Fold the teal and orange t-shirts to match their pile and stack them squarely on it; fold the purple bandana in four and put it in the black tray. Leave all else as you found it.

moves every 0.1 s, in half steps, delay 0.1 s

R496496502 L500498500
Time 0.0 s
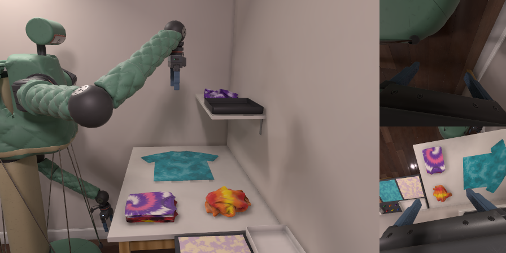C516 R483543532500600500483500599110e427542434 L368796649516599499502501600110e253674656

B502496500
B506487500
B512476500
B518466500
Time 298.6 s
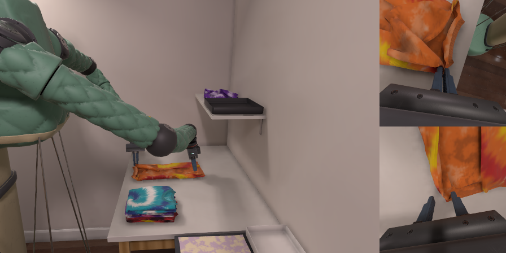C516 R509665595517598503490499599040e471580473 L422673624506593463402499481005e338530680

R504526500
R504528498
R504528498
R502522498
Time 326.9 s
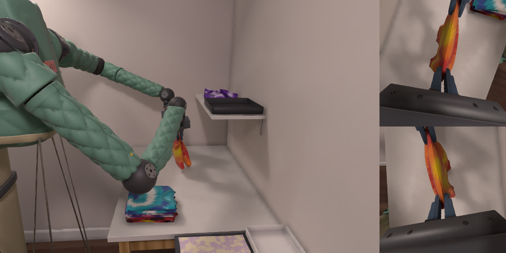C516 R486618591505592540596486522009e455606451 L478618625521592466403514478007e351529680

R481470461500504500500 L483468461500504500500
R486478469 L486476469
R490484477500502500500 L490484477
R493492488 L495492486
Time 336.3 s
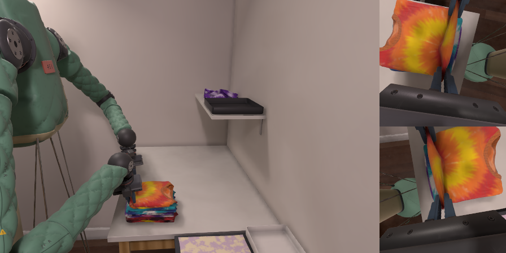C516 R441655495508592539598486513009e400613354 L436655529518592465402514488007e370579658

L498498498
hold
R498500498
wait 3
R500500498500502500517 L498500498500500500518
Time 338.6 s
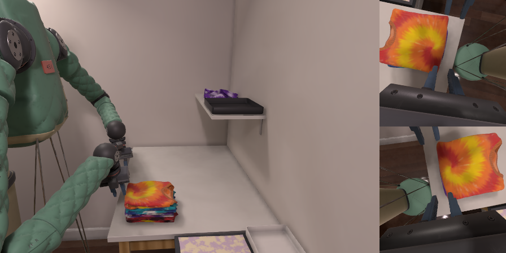C516 R430643493508592539598486512026e397613351 L425642528518592465402514488025e362578660

L498486498
hold
R498498498
L498496498500500500510
L500488506
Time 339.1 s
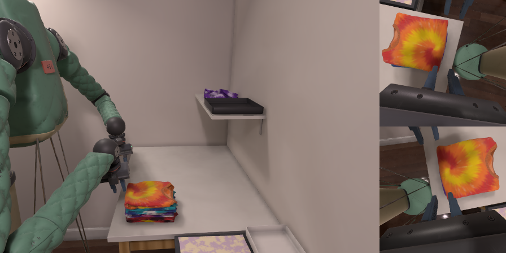C516 R430641493508592539598486512026e397613352 L425641528518592465402514488025e362577660

R498498498 L505478516502498502500
L508464525502496502500e507468517
L511452535504496502500e508456525
L514440547504494504500e502444530
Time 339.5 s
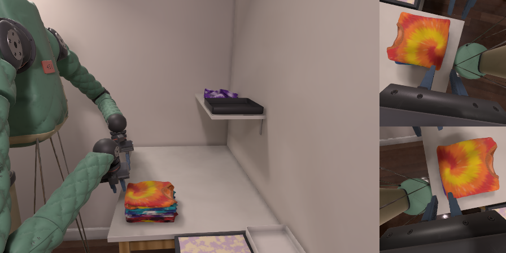C516 R430641493508592539598486512026e397613352 L426635533518592466402513486035e363570664

L518434553504492504500e500438532
L523432558504492504500
L525432560506494504500
L527432560506494504500
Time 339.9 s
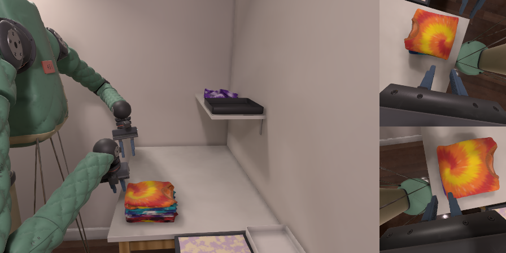C516 R430641493508592539598486512026e397613352 L431621545517594470402511481035e361556672

L529432562504494504500
L529434562504494504500
L531436564504494504500
L535436563504494504500
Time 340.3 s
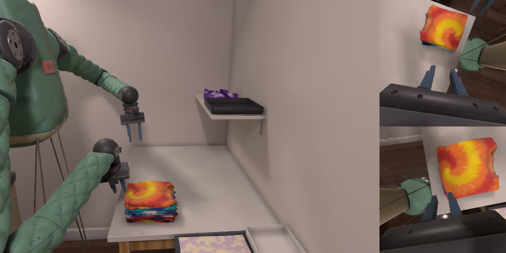C516 R430641493508592539598486512026e397613352 L437607559515595474403509477035e358542677

L535438565504494504500
L535442565504494504500
L539442565504494504500
L539446563506492504500
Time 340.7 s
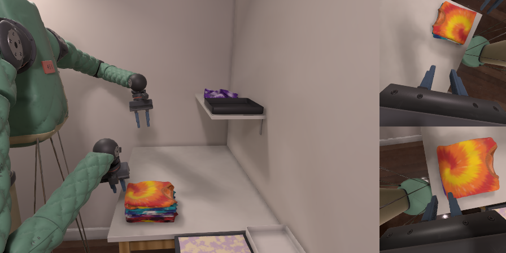C516 R430641493508592539598486512026e397613351 L445594574514596477404507473035e354531680

L541448565506492504500
L543448567506492504500
L543448567506492504500
L545446567506492504500
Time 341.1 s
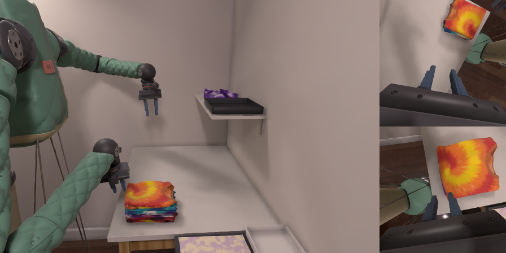C516 R430641493508592539598486512026e397613351 L455583589512598482406506468035e353526681

L547446569506492504500
L549446568506492506500e522492500
L549450566506492506500e526494500
L553454568506492504500
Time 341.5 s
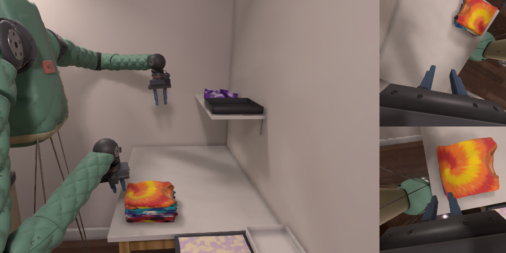C516 R430641493508592539598486512026e397613351 L466572604509599487408504462035e356523681

L553460566506492504500
L553464568506492504500
L555468568506492504500
L555476564506492504500
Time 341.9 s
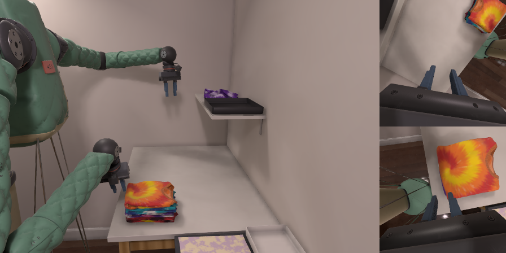C516 R430641493508592539598486512026e397613351 L478565620507599491410502457035e363524680

L557486564506492504500
L559492564506494504500
L561496563506494504500
L565500561506494502500
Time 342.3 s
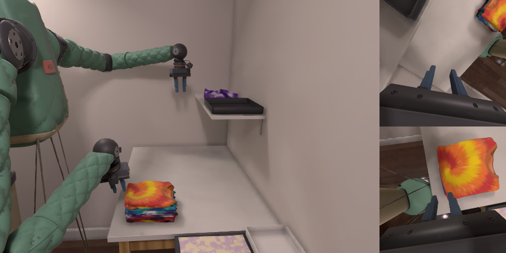C516 R430641493508592539598486512026e397613351 L491562635504600494412501452035e372527678

L567504559506494502500
L567506559504494502500e565514481
L567510557504494502500e567512479
L560510552506496502500e563510479
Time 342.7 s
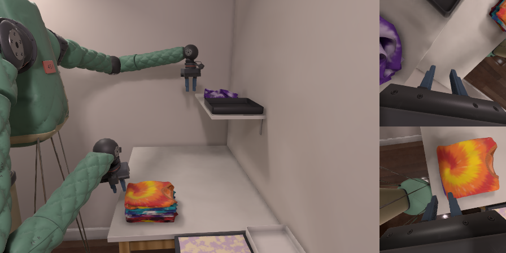C516 R430641493508592538598486512026e397613351 L506564649502600497415500448035e384530675

L549512540506496502500
L539508531
L526506520
L511502509
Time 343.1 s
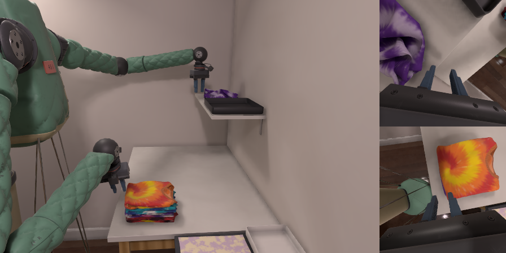C516 R430641493508592539598486512026e397613351 L516567657500600499416500446035e392531672

hold
hold
hold
hold
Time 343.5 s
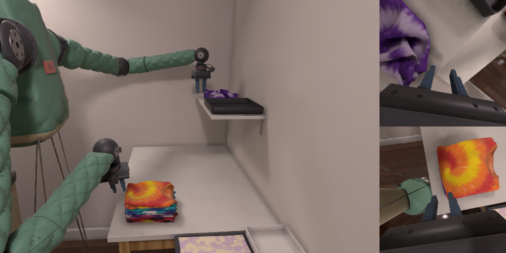C516 R430641493508592539598486512026e397613351 L517567658501600500416500446035e392531672

hold
hold
L500496496
hold
hold
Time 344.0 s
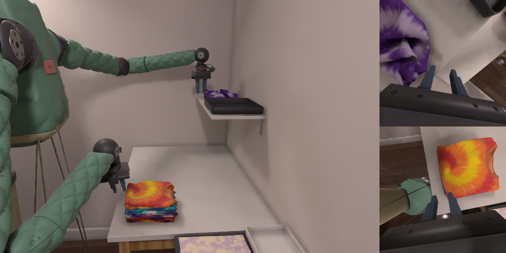C516 R430641493508592539598486512026e397613351 L517567658501600500416500446035e392531672

hold
L498498498500500500492
L498502498
L500506498
L502510500
L504514500
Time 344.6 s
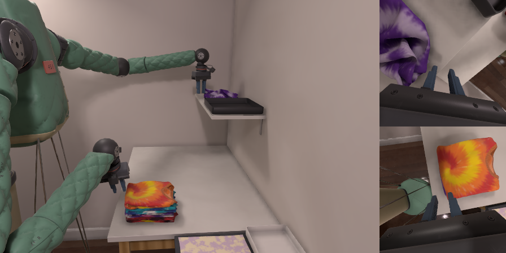C516 R430641493508592539598486512026e397613351 L518569658500600500416500446027e393532672

L504516502
L506516502
L506514504
L506514504
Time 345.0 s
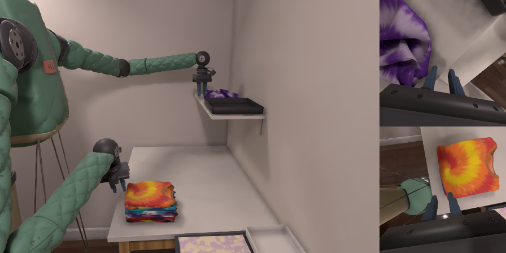C516 R430641493508592539598486512026e397613351 L519573659500600500416500446027e394534671

L508514505
L512510505
L515504507
L515498507
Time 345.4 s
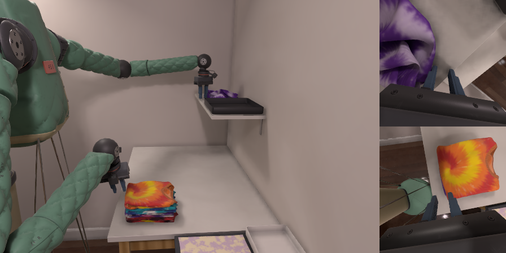C516 R430641493508592539598486512026e397613351 L522577661500600499416500446027e396535670

L517496509
L517496511
L515496509
L513496507
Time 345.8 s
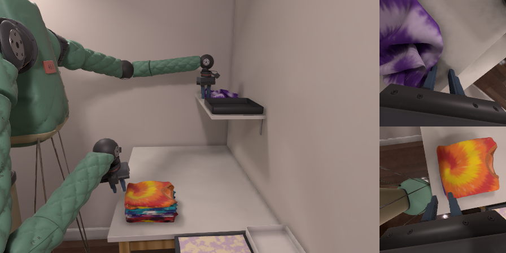C516 R430641493508592539598486512026e397613351 L526577664500600500416500446027e400535668

L510496505
L508496503
L504496502
L502496500
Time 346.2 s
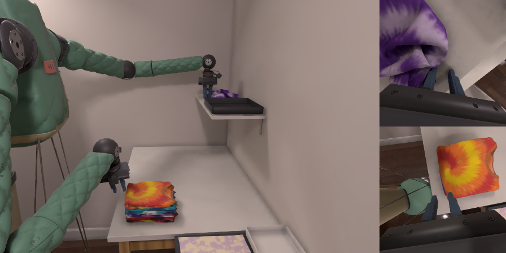C516 R430641493508592539598486512026e397613351 L529577665500600500416500446027e402535667

hold
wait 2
L498498496
L496500496
L489498493
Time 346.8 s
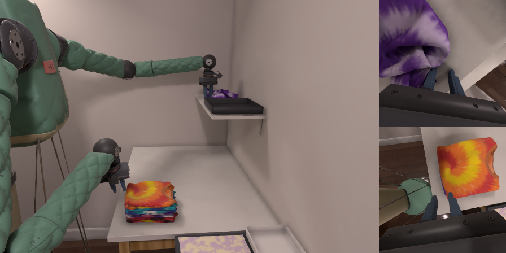C516 R430641493508592539598486512026e397613351 L529577665500600500416500446027e402535667

L483498487
L477498484e496500502
L473498482e492498505
L473498482
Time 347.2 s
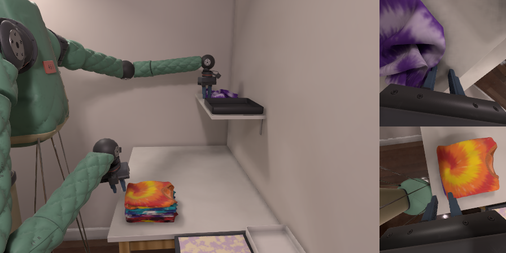C516 R430641493508592539598486512026e397613351 L525577663501600500416501446028e398534669

L475498482
L479498486
L485498489
L491498493
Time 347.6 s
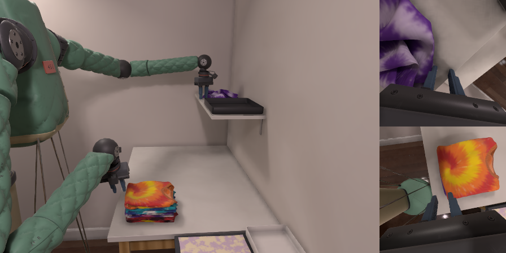C516 R430641493508592539598486512026e397613351 L521577661501600500416501446028e394534670

L496498494
hold
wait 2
L498492498
L498488498
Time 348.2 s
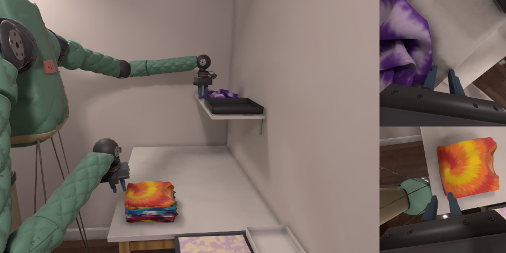C516 R430641493508592539598486512026e397613351 L520577660501600500416501446028e394534670

L502488502
L507490508
L513494509
L517496509
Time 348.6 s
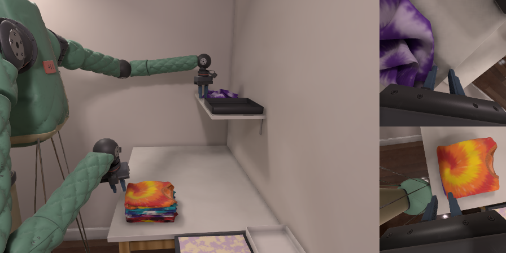C516 R430641493508592539598486512026e397613351 L522576662500600500416500446027e396534670

L517498509
L513500509
L506502504
L500504498
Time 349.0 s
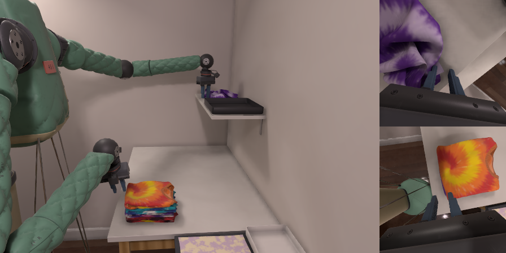C516 R430641493508592539598486512026e397613351 L525576664500600499416500446027e399535668

L498502496
hold
hold
hold
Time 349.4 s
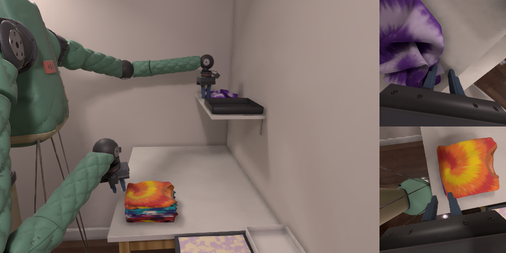C516 R430641493508592539598486512026e397613351 L525577664501600500416501446028e399535668

L498500496506498494500
L498502496509500489500
L496500498505500492500
hold
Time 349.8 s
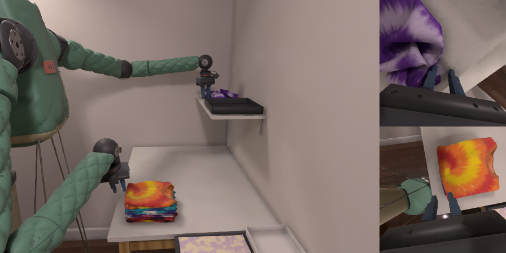C516 R430641493508592539598486512026e397613351 L526577664506600504416507446027e396535670

hold
hold
L502500500500500500490
L504500502
hold
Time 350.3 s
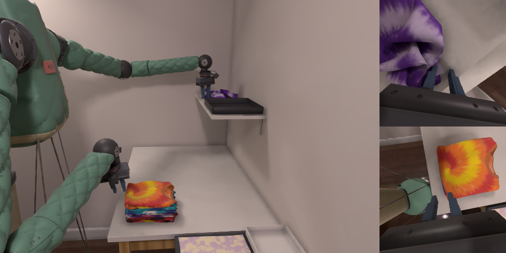C516 R430641493508592539598486512026e397613351 L526577664506600503416507446018e397535669

hold
hold
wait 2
L504500502502500500491
L506500504
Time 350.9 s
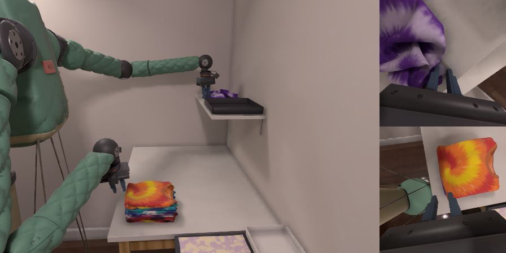C516 R430641493508592539598486512026e397613351 L527577665506600504416507446018e398535669

hold
hold
hold
hold
hold
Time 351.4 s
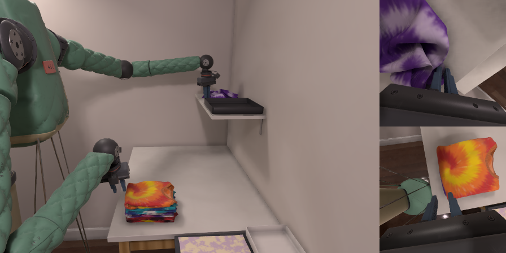C516 R430641493508592539598486512026e397613351 L527577665506600504416507446008e398535669

hold
L500500498500500500495
hold
L500498498
hold
L498500498
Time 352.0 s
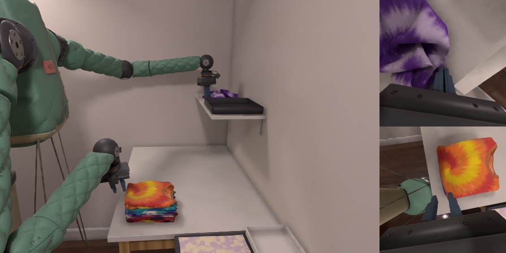C516 R430641493508592539598486512026e397613351 L528577665506600504416507446001e398535669

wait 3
L496492496
L494484496
L492474495
L487464491500500498500e504486502
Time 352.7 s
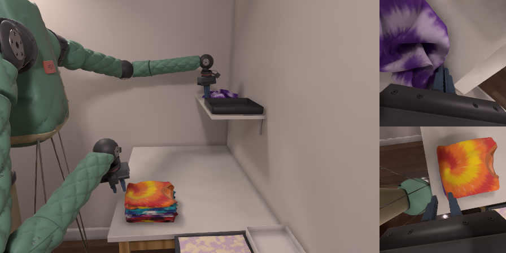C516 R430641494508592539598486512026e397613351 L527575665506600504416507446001e398534669

L485454489500500496500
L483446489502500494500
L483448487502500494500
L483448489500500496500
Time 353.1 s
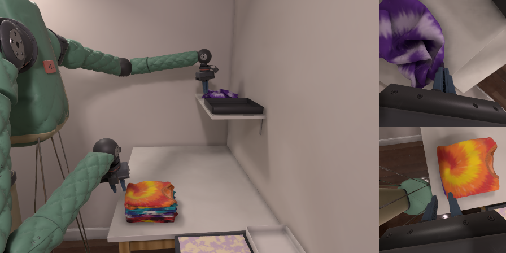C516 R430641493508592539598486512026e397613351 L525566664509599505417510446001e394531671

L485446489500500494500
L487448489501500492500
L485448489501500492500
L485446491501500490500
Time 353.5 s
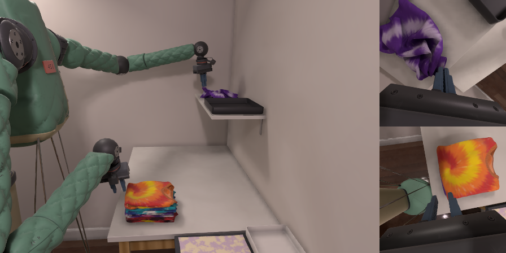C516 R430641493508592539598486512026e397613351 L522556662514599505417515446001e390528673

L489452493501500490500
L491460493502500494500
L493470492502500496500
L496478494502500496500e504494500
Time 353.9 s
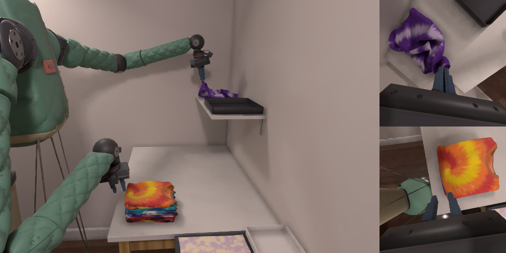C516 R430641493508592539598486512026e397613351 L520547661520598506418520446001e388526674

L498486496e506492500
Le510498497
hold
hold
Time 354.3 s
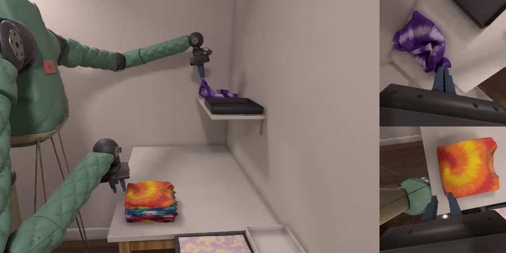C516 R430641493508592539598486512026e397613351 L520545661521597507419521446001e387524675

hold
hold
L496494496
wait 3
L496488496500502498500
L496478496
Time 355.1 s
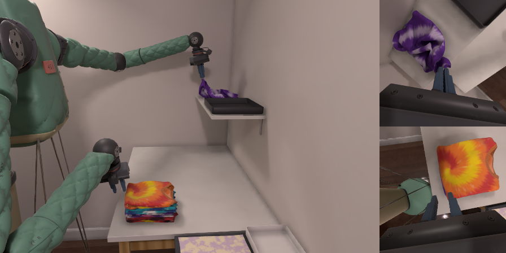C516 R430641493508592539598486512026e397613351 L520545661521597507419522446001e387524675

L494468496502502496500
L492460495504502494500
L488450495503504492500
L486442495503506490500
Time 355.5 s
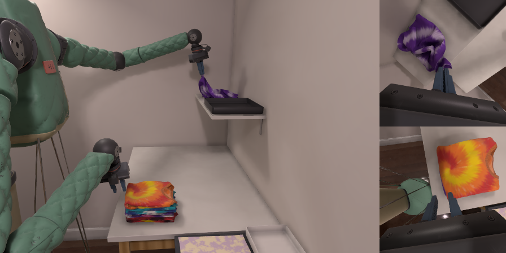C516 R430641493508592539598486512026e397613351 L518538660525597508418525448001e385522676

L484438495503504490500
L484440495503504492500
L483442493503506492500
L481444493503506490500
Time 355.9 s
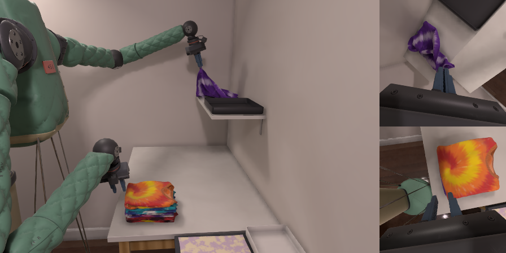C516 R430641493508592539598486512026e397613351 L515526660532594509418532452001e382519677

L477442494503504490500
L477446494503504492500
L477444492503504492500e488482505
L477446492503504490500e486482505
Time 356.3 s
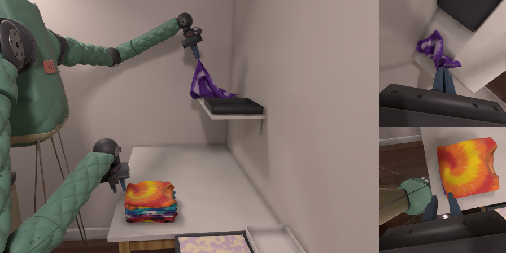C516 R430641493508592539598486512026e397613351 L511514659539592510419539456001e377515679

L475442494503506490500
L475442490503506490500
L471440490503506490500
L469438490503506490500
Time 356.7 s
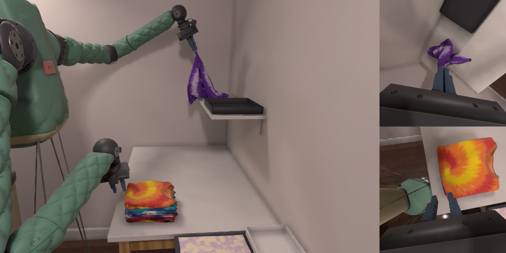C516 R430641493508592539598486512026e397613351 L506503658546588510421546460001e372512680

L467438491503504490500
L467440489503504490500
L465442487503506490500
L463448487503506492500
